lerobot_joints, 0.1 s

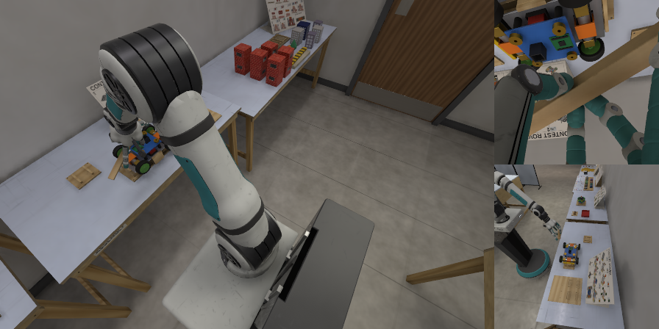R joints 8 22 112 0 13 -29, 682 -88 1120, 55 -8 -83, 79 38 48, 16, tips 0 -19 146, 100 -33 140, 10 11 146, -9 12 146, -90 -29 145. Torso joints 799. Base. Camera -17 126 1735, 32 -49 -81, -83 -55 0
{"j1.pos": 8.2, "j2.pos": 21.6, "j3.pos": 111.8, "j4.pos": -0.3, "j5.pos": 12.7, "j6.pos": -28.9, "grip.pos": 10, "thumb_x.pos": 0.0, "thumb_y.pos": -18.6, "thumb_z.pos": 146.3, "index_x.pos": 100.0, "index_y.pos": -32.8, "index_z.pos": 139.9, "middle_x.pos": 9.6, "middle_y.pos": 11.5, "middle_z.pos": 145.9, "ring_x.pos": -9.4, "ring_y.pos": 11.7, "ring_z.pos": 146.3, "little_x.pos": -89.7, "little_y.pos": -28.6, "little_z.pos": 144.9, "t1.pos": 798.5, "forward.pos": 0.0, "left.pos": 0.0, "turn_left.pos": 0.0}

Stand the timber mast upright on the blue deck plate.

{"j1.pos": 9.7, "j2.pos": 22.3, "j3.pos": 111.5, "j4.pos": -2.8, "j5.pos": 5.1, "j6.pos": -32.3, "grip.pos": 1, "thumb_x.pos": 0.0, "thumb_y.pos": -0.5, "thumb_z.pos": 135.3, "index_x.pos": 99.9, "index_y.pos": -32.7, "index_z.pos": 140.3, "middle_x.pos": 12.6, "middle_y.pos": -1.3, "middle_z.pos": 140.8, "ring_x.pos": -13.0, "ring_y.pos": -0.5, "ring_z.pos": 142.0, "little_x.pos": -89.4, "little_y.pos": -28.5, "little_z.pos": 145.1, "t1.pos": 798.6, "forward.pos": 0.1, "left.pos": 0.1, "turn_left.pos": 0.0}
